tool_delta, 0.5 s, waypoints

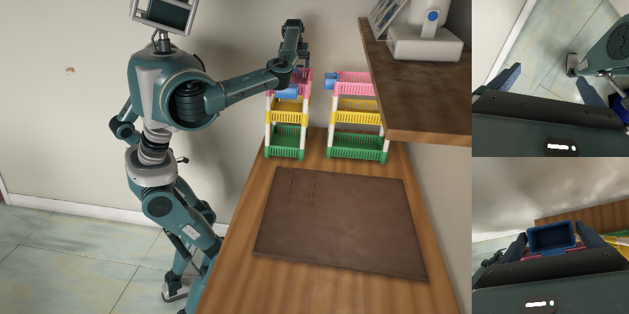R 237 447 1540, 12 87 48, 97 -1 -24, 96. L -314 1057 1544, 20 98 1, 18 -3 -98, 110. Base. Camera 1554, -1 50 87, 100 2 0

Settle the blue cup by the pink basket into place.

R498497445500500500500 L500500500 B500500500
